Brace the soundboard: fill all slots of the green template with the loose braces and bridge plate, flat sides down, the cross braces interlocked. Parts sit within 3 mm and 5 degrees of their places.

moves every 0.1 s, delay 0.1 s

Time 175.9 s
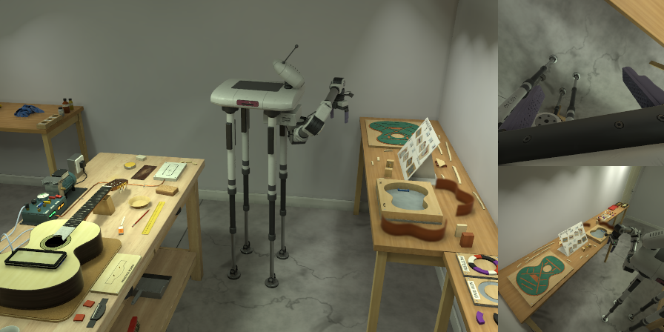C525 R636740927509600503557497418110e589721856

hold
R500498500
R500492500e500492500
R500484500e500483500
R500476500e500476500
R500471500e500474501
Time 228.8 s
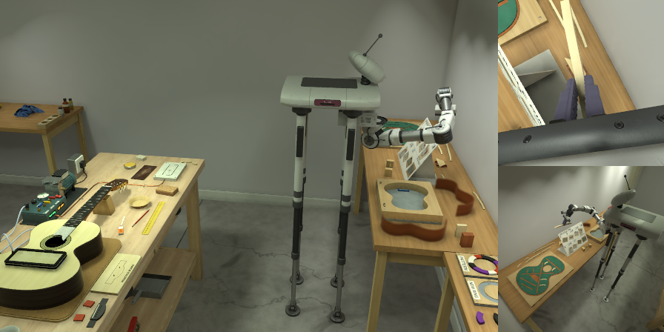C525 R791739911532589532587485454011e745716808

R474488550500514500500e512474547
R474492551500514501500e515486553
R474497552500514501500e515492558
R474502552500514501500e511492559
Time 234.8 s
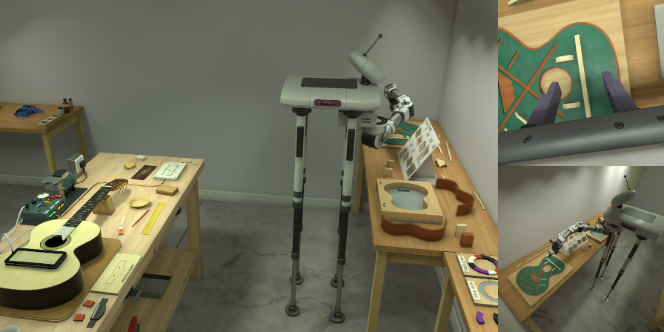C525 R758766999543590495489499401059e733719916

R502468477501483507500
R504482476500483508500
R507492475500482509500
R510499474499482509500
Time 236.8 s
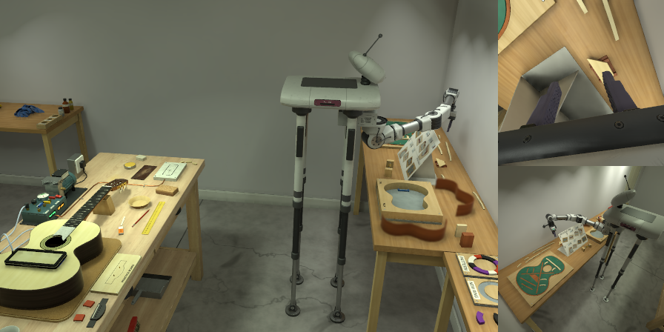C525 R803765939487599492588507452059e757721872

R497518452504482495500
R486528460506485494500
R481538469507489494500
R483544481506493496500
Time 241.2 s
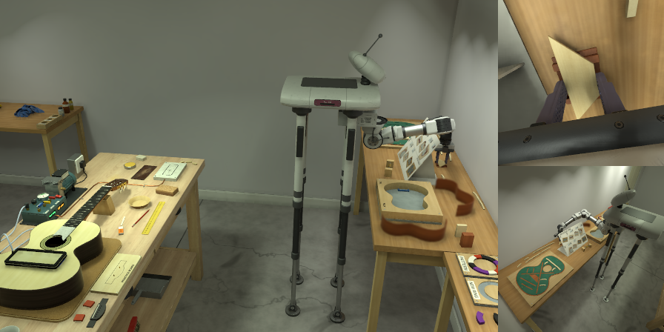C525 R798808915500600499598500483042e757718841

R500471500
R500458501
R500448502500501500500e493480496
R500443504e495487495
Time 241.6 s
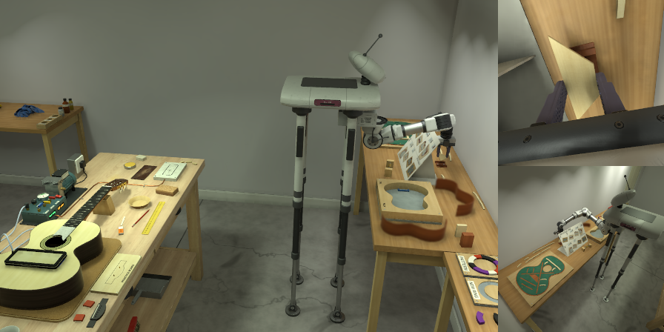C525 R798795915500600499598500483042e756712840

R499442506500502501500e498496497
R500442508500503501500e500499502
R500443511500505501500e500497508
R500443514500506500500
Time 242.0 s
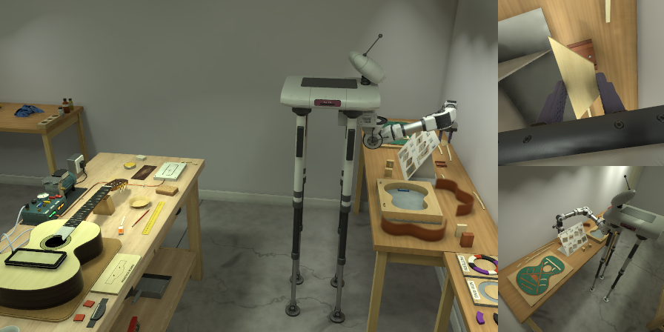C525 R798772918499600500598500479042e754709838

R499445519500508500500
R498447525500510500500
R497451532501513501500
R496456538501515501500
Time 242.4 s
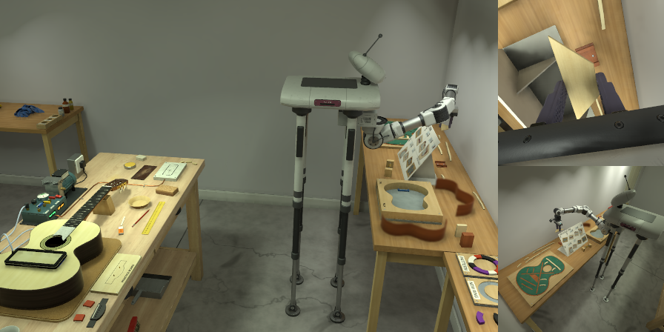C525 R797750926499600500594501467042e753703847

R494464543501517501500
R492474547501519500500
R490485549501520500500
R488494549501520500500
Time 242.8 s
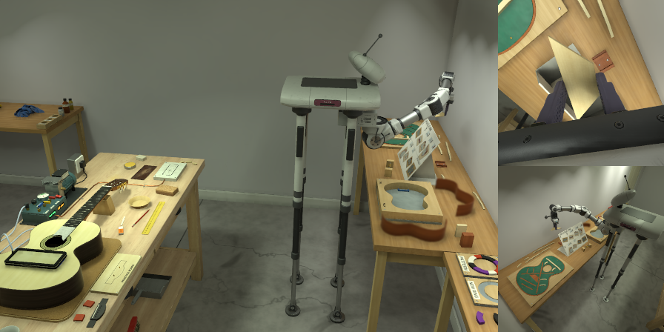C525 R795737943498600502584502445042e750698865

R485503548501520501500
R482510548501521501500
R480515545501519500500
R479517540500517500500
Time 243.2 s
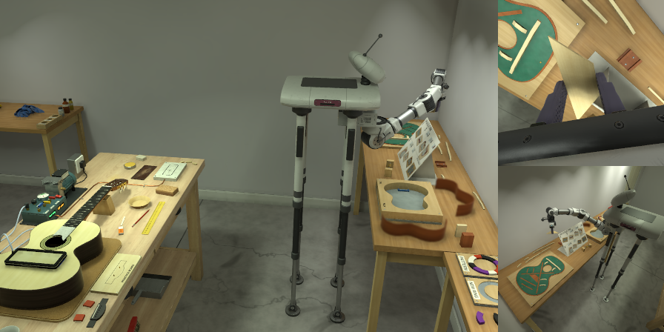C525 R789738963498600503565504424042e746700882

R481516531500513500500
R484514523500510500500
R490510514501506500500
hold
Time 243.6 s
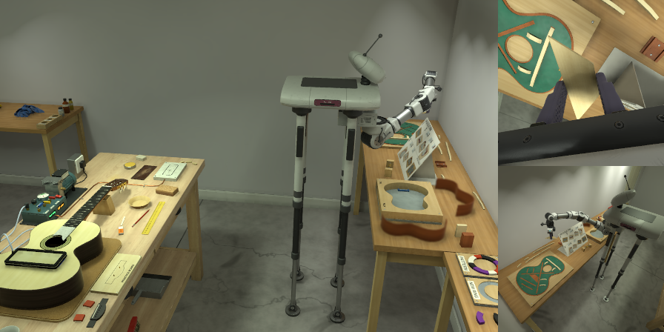C525 R781744974499600503551503414042e744703892

hold
R500499500500500500500
hold
hold
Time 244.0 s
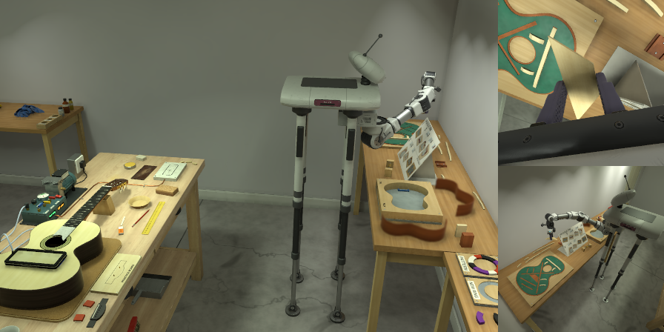C525 R781745975499600504550504413042e744703892

B500503500
B500508500
B500515500
R500501501 B500521500
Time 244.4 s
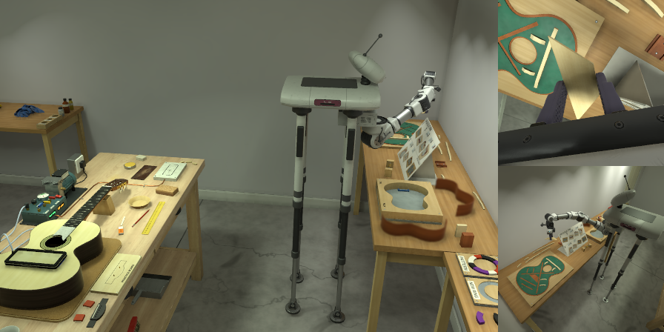C525 R781745977499600504550504413042e744703894

B500527500
B500532500
B501537500
B501540500
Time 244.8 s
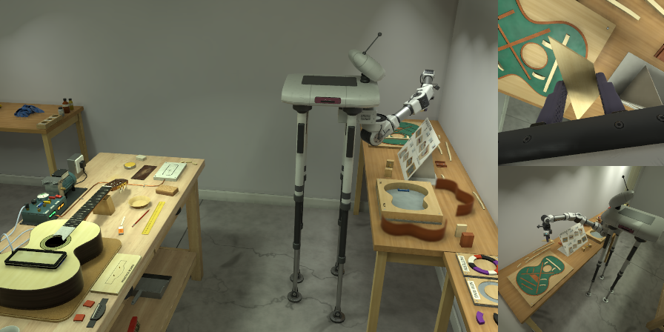C525 R783745988499600504550504413042e746703903

B501543500
B500544500
B500545500
B500545500
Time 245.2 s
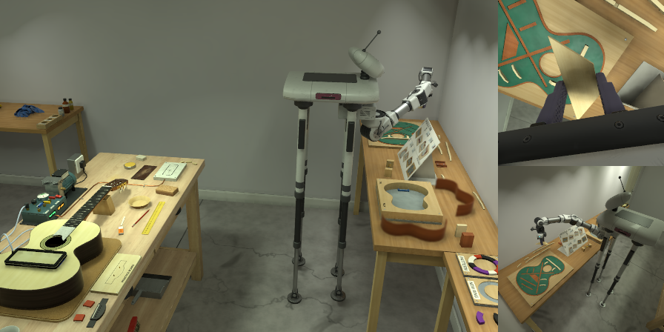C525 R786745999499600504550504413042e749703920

B501545500
B501543500
B501541500
B500537500
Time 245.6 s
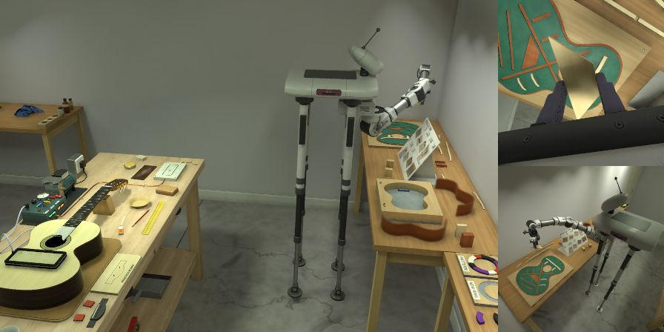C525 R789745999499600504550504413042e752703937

B500533500
B500528500
B501523500
B501516500
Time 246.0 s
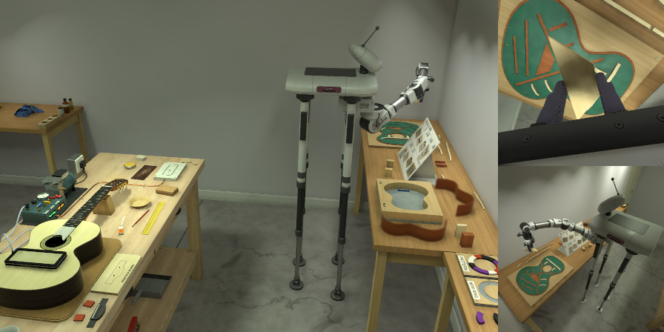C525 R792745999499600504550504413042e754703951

B500510500
hold
hold
hold
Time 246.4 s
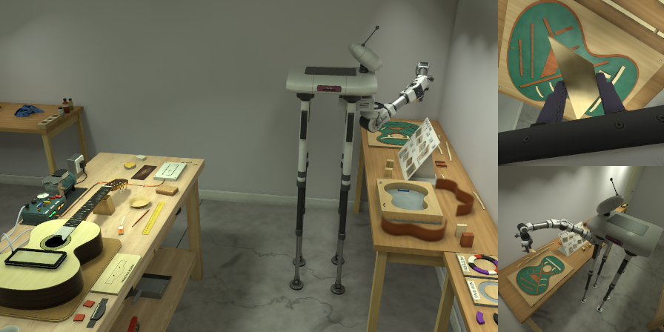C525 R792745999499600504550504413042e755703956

hold
hold
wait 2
R500501500
R497507503500502500500
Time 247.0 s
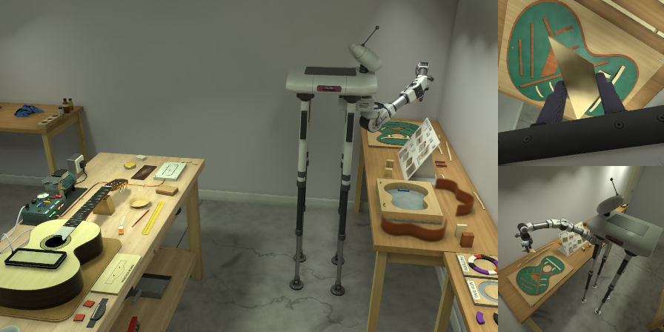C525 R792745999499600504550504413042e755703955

R493515507500505500500
R488526512499509500500
R485534515499512500500
R482542518499515500500
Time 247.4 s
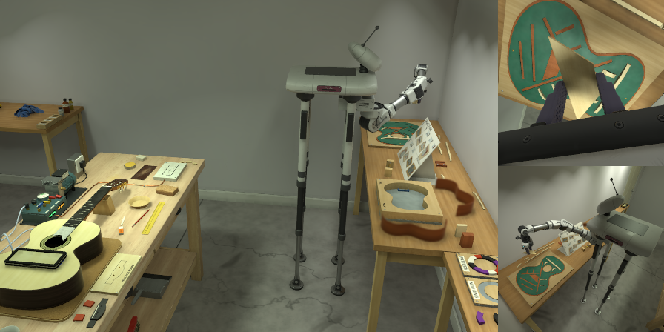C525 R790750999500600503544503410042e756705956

R481545518499516500500
R480546519499517500500
R481546518499517500500
R481546519499517500500
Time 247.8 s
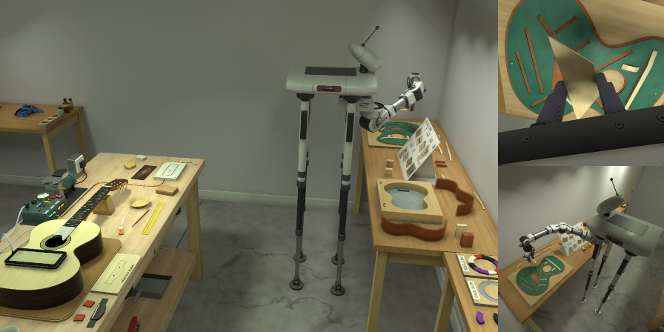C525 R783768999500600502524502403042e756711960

R481545519499517500500
R480545520499517501500
R480543520499516500500
R482539517500514500500
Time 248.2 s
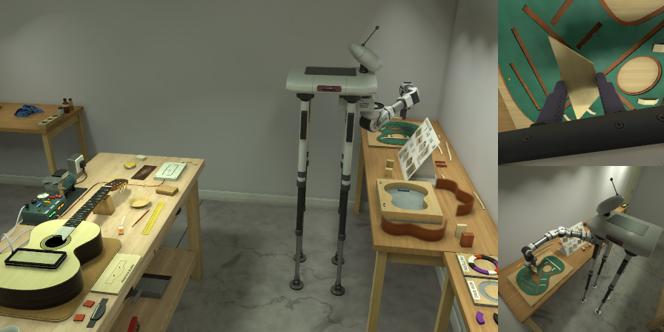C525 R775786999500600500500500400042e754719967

R485533515500511500500
R490526509500508500500
R494519506500504500500
R498511502500502500500
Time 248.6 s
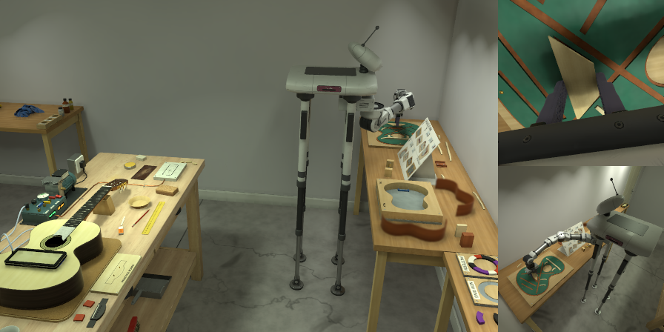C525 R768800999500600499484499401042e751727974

hold
hold
hold
R499503500
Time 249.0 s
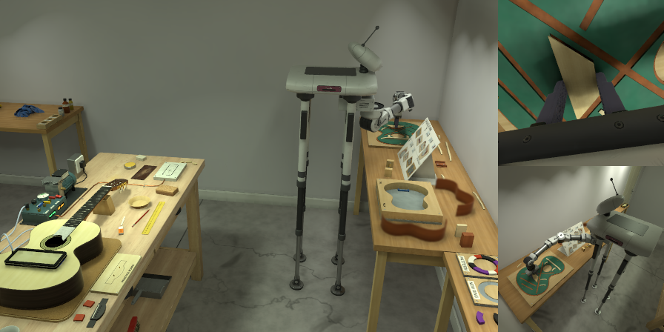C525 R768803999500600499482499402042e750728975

R499506500
R499508500500500499500
R500506500
hold
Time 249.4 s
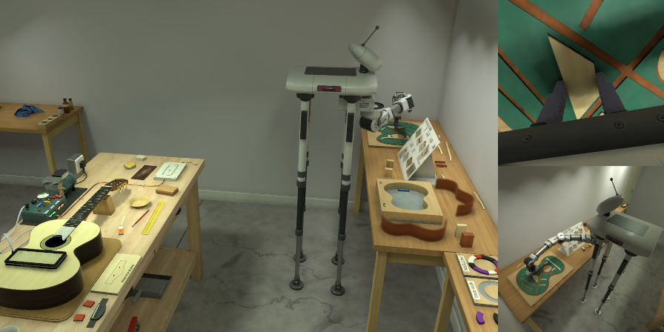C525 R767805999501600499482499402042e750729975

R500501500
hold
hold
R500501500500500500510
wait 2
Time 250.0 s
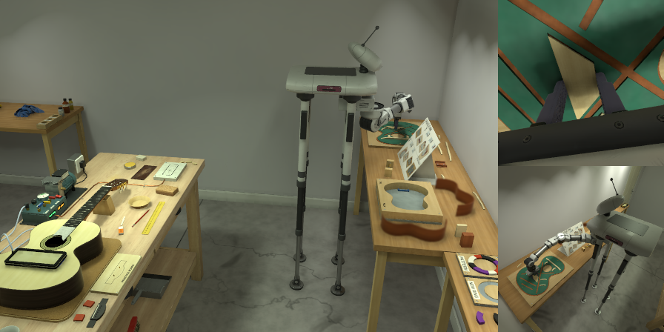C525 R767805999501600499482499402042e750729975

hold
hold
hold
R500492500500500500534
R501482498
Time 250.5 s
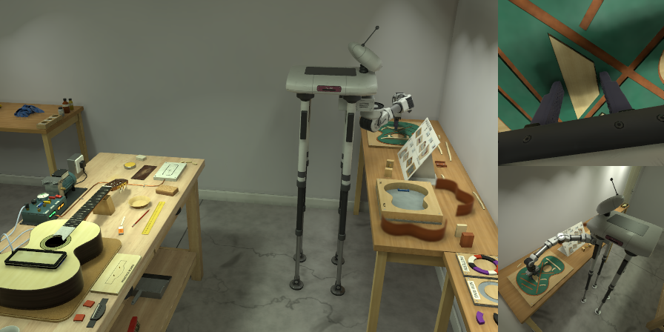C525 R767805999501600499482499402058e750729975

R508474487500501499500
R516475472500503498500
R524481459500504497500
R527487452500504497500
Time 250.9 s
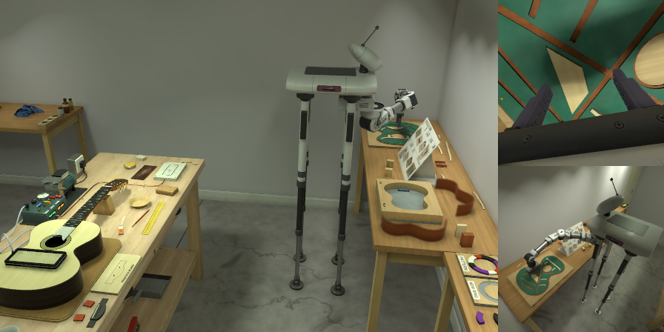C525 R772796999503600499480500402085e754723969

R528492449500505497500
R528493448499505498500
R527494448499505498500e512480455
R526494447499505498500e510482455
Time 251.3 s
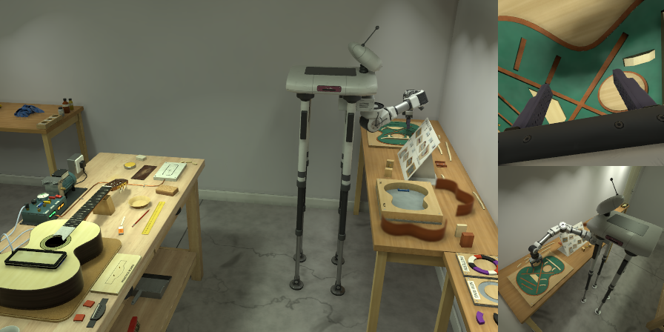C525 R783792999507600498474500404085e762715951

R525495446500505497500e511491451
R525496446500505497500e510497450
R524497446499505498500e508501450
R523497446499505498500e506503451
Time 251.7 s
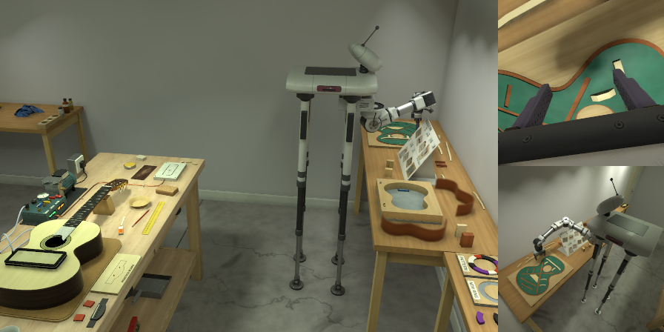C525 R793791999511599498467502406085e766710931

R521498445499506498500e502500452
R520498444499506498500e500503451
R518498444499506498500e498506450
R517499443500505499500
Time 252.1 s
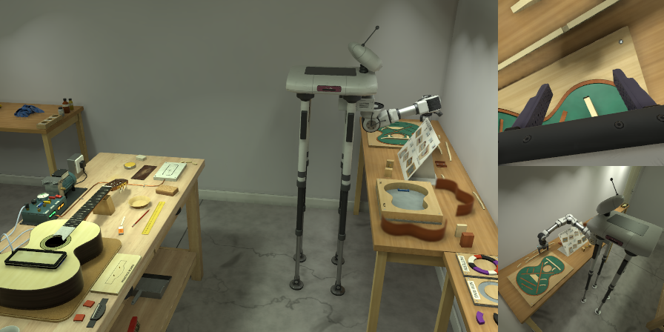C525 R801789991513599496460502408085e767710911

R515499443500505499500
R513499442499506499500
R510500442499506500500
R508501442499506500500e485509453
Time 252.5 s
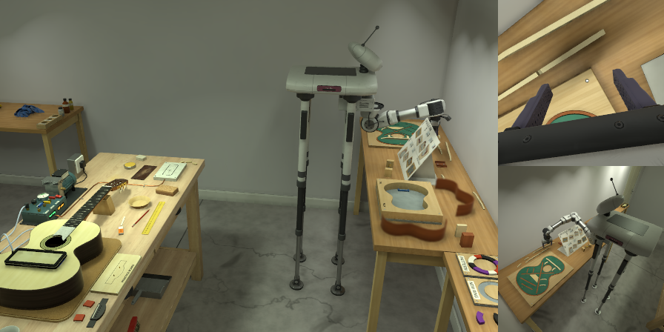C525 R807789968515599495453502412085e764710892

R505501441500506500500e483512452
R503502441500507500500
R501502441500507500500
R498502442499507500500
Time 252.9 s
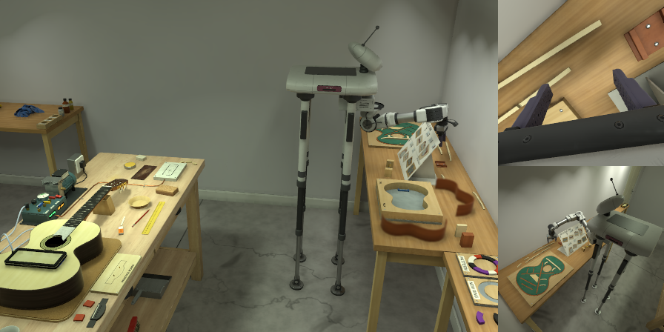C525 R809789945514599494445503416085e757713874

R497502441499507501500
R495501441499508501500
R494501441499508500500
R492501441499508499500
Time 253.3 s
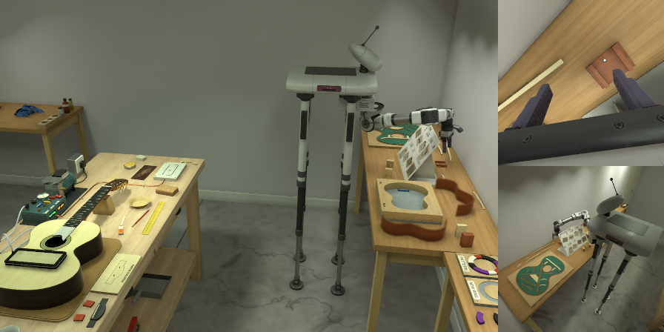C525 R807790921513599492437502422085e746711859

R492501441499509499500
R492500441498510499500e466501473
R492499441497510499500e467511473
R491498441497510499500e467512475
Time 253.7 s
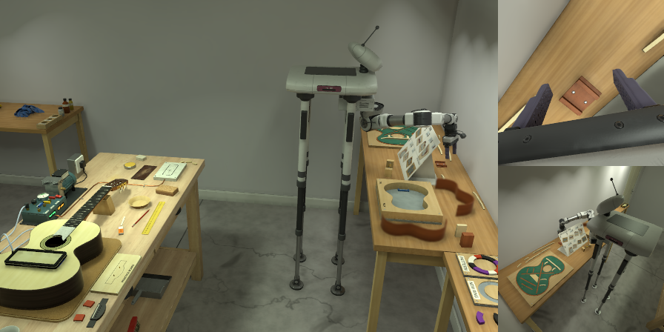C525 R804790898513598488428501431085e732710847

R492497440496511498500
R492495440495512497500
R493495440495512497500
R494494440494513497500
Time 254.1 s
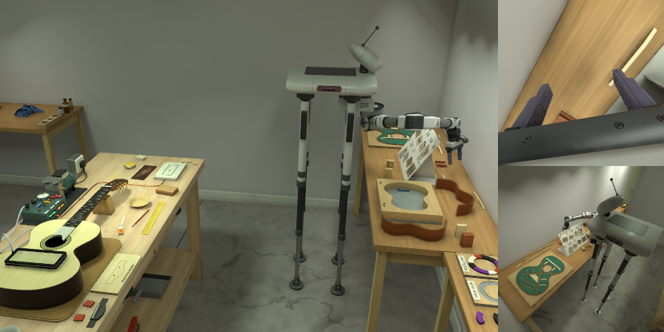C525 R801789874514597481418501443085e719712839

R495494440494513497500
R495494440493513497500e480496494
R495495439492513497500e481510490
R495496439491514497500e485513491
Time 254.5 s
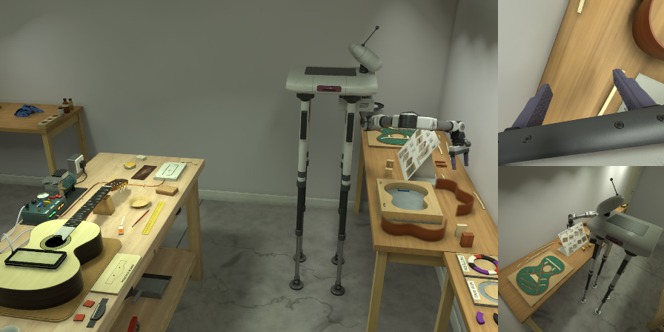C525 R799786850514595471409500458085e709710836

R496499439491514497500
R497501441491514498500
R498505447492512498500
R499509455494509498500
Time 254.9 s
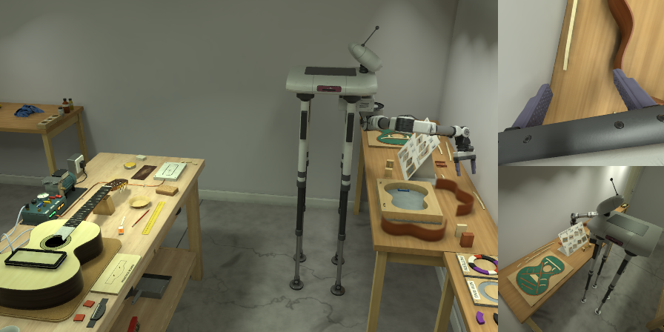C525 R797786826510590457403499476085e705714833

R500513467496505499500
R501514479497503500500
R501510491
hold
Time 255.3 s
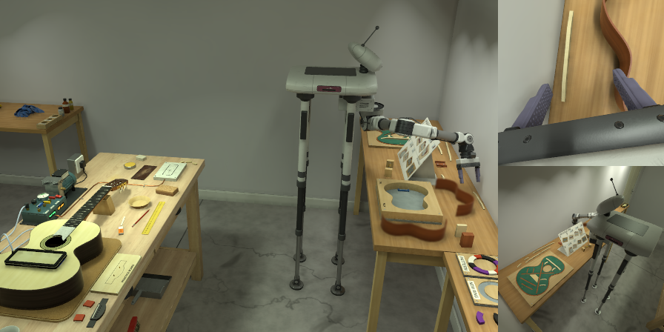C525 R797791814507587452401499484085e705717832

hold
hold
R501506496
R501514492
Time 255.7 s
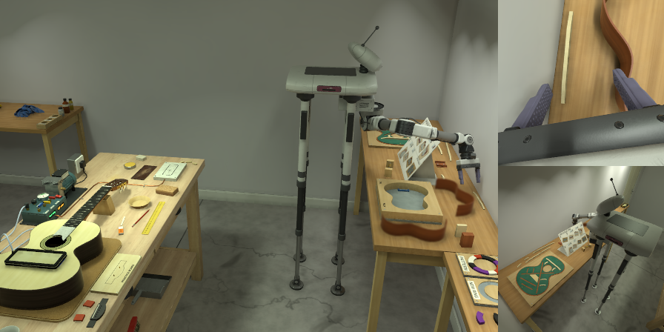C525 R797792814508587452401499483085e705717832

R502524487
R502528484
R502529484
R502525486
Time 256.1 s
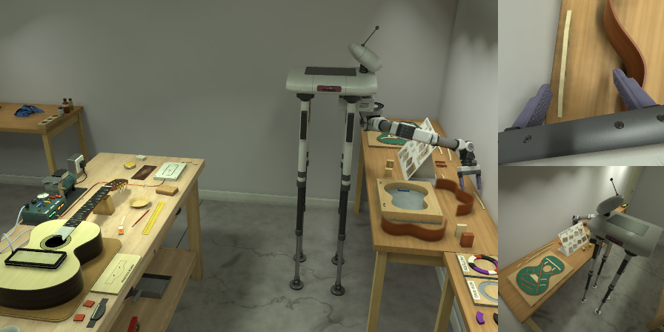C525 R798801808507587452401499483085e707722831

R502519489
R502514492
R501507496
hold
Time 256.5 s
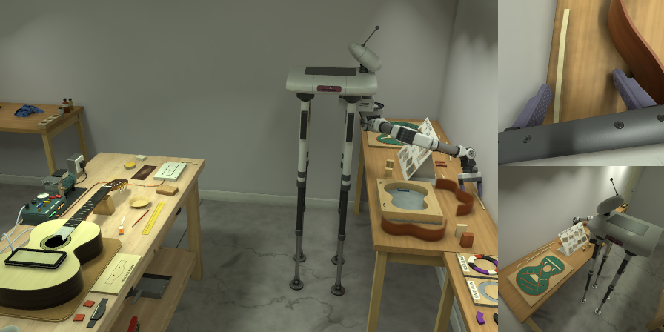C525 R799808804507587452401499483085e708728831

hold
R500500500500500500460
R500500500500500500460
R500500500500500500460
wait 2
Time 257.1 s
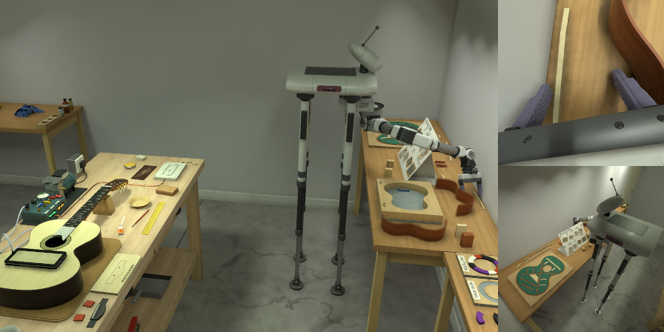C525 R798808804508587452401499483082e708728831

R500500500500500500460
R500500500500500500460
R500500500500500500460
R500500500500500500468
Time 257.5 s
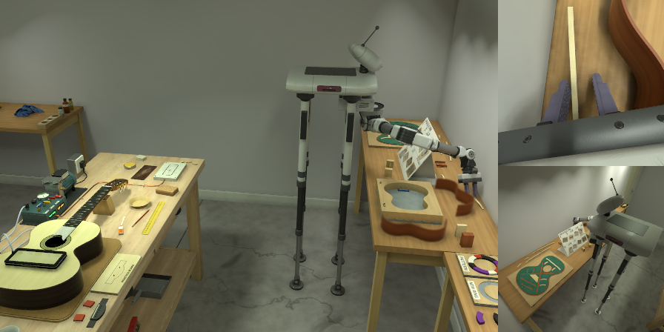C525 R798808804508587452401499483024e708728831

hold
hold
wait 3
R500490500
R499479500
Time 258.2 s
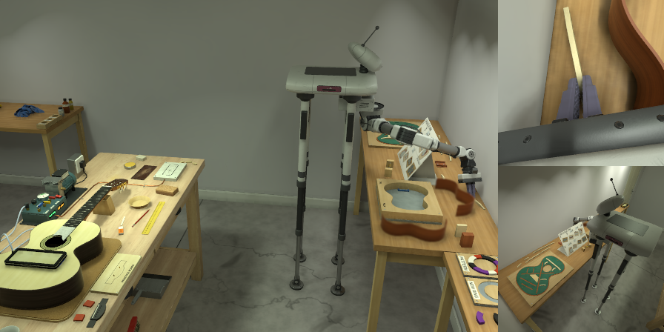C525 R798808804508587452401499483007e708728831

R494465502500499500500
R488456505
R481450508500498502500
R478449513500497502500
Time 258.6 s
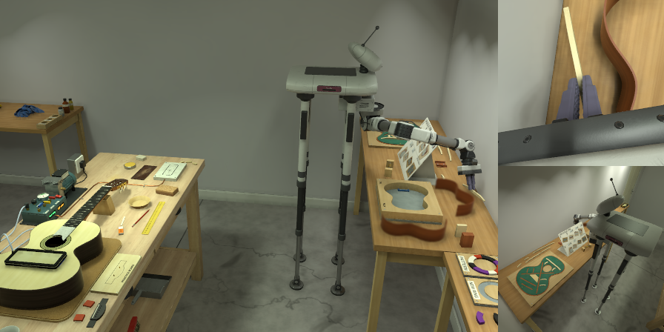C525 R795794805508587452402499482007e704721831

R478451520500496503500e475475502
R479453525500496503500e476483501
R483456531501495503500e481492500
R486458536501495502500e486493501
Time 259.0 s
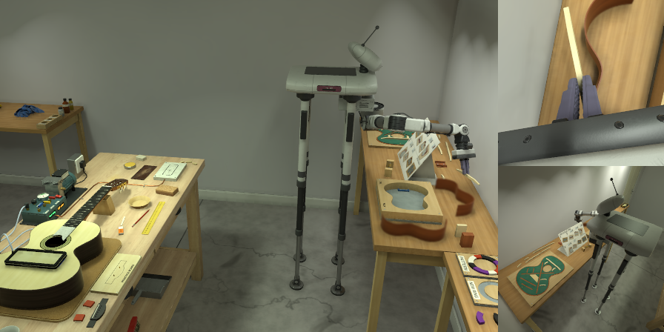C525 R787774813508587452403496477007e694710832

R491462543500495502500e494490503
R495467548500494502500e502494502
R500473552501494502500e511501501
R504478554501494501500e517499503
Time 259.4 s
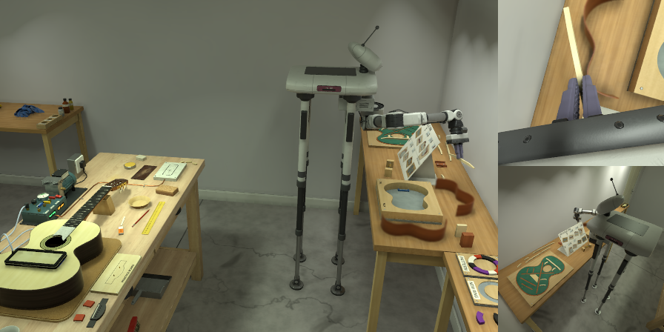C525 R783760831510588453405494469007e691707833

R508483556501494501500
R511486557501494501500
R512490557501494501500
R512492557501494500500
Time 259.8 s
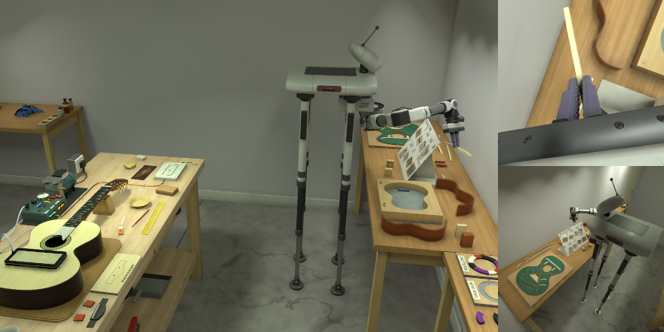C525 R787753853512588455408493461007e699705835

R512494557501493500500
R513495558501493500500
R513497558501493500500
R513498558501494500500e539495521
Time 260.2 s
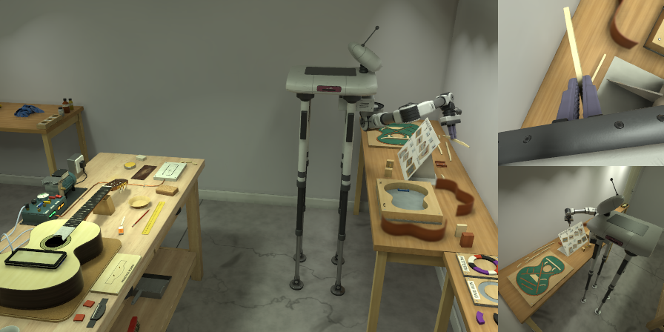C525 R792750876516589457412493453007e712701841

R512499557501494500500e539497523
R512500558501493500500e539497526
R511501558501493500500e537496528
R510501558501492500500e536497531
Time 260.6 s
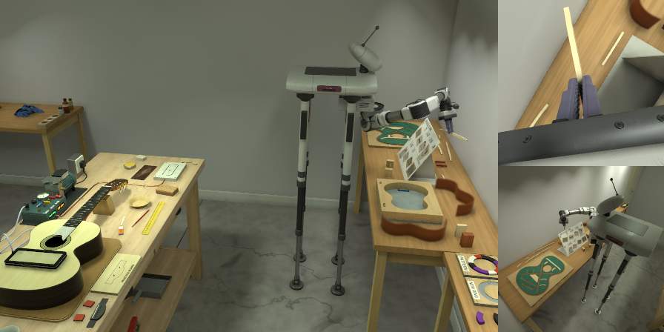C525 R796750899520589459417494445007e727699850

R509502558500492500500e535498533
R509503558500492500500
R508503559501493499500
R507504559501492499500
